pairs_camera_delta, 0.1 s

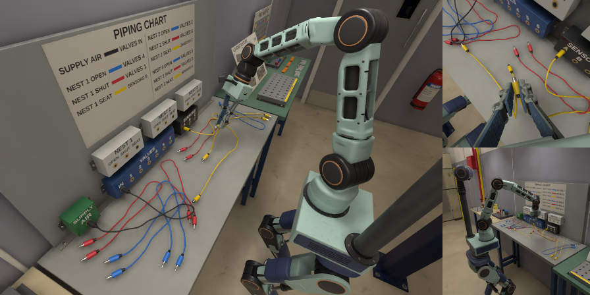R -1 -104 915, -42 81 42, -56 -59 58, 14. Base. Camera 696, 8 -74 -67

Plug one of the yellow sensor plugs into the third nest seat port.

position x=+10 y=-45 z=+18 rotation rx=-1.4 ry=+12.5 rz=+11.4 grip=-14 | base forward=+0 left=+0 turn_left=+0.0
